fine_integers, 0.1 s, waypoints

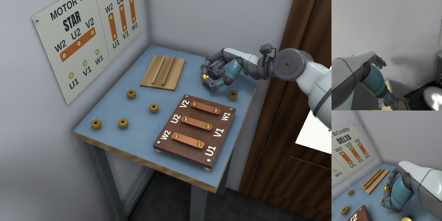R 720 -536 20, 68 48 -55, 57 -82 0, 10, tips 24 36 133, 27 77 135, 9 55 78. L 825 151 330, 0 0 -100, -100 0 0, 119, tips 21 13 152, 30 -130 154, 6 -130 154. Base. Camera 518 105 570, 33 -62 -71, -90 -43 -4
72028,-53583,2037,-24267,-7702,-13014,952,2448,3634,13267,2692,7716,13513,895,5537,7846,82474,15055,32967,-22213,22212,5,11900,2135,1349,15194,2996,-12957,15361,581,-13008,15449,0,0,0

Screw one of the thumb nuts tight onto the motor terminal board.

71990,-53560,1021,-24361,-7892,-12921,0,2518,4175,13072,2775,7156,13283,895,5539,7837,82496,15130,32922,-22222,22216,1,11900,2133,1349,15194,2996,-12957,15361,581,-13008,15449,3,50,0
